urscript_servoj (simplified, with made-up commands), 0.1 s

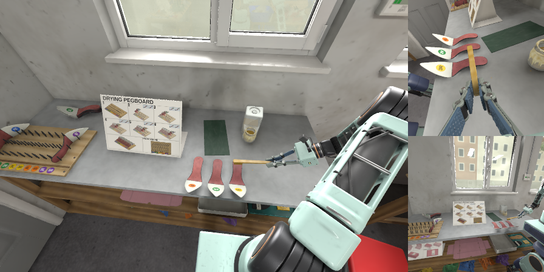R joints 40 63 0 86 39 75 24, 452 -128 82, 1 80 -60, 100 0 1, 13. Torso joints 404. Base. Head 6 49. Camera -2 142 757, 66 7 -75, 10 -99 0
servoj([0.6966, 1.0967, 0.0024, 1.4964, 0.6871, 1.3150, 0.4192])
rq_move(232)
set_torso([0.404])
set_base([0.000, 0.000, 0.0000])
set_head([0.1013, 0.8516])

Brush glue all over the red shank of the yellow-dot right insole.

servoj([0.7271, 1.1585, 0.0089, 1.4646, 0.6890, 1.3463, 0.3938])
rq_move(238)
set_head([0.0982, 0.8502])
